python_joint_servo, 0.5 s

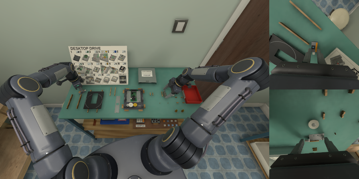R joints 54 40 25 96 -11 45 -105, 433 -370 29, 11 43 -90, -97 24 0, 72. L joints 10 60 10 61 -33 62 -59, 621 253 40, 0 1 -100, 94 34 0, 19. Torso joints 540. Base. Head -15 54. Camera 44 -20 724, 56 -15 -82, -26 -97 0
right.servo_j([0.951, 0.701, 0.430, 1.672, -0.188, 0.784, -1.836])
right.gripper.move(0.072)
left.servo_j([0.173, 1.051, 0.173, 1.060, -0.580, 1.078, -1.023])
left.gripper.move(0.019)
torso.move(0.540)
base.move(0.000, 0.000, 0.000)
head.move(-0.259, 0.950)

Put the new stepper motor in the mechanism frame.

right.servo_j([0.942, 0.711, 0.419, 1.672, -0.197, 0.771, -1.828])
right.gripper.move(0.032)
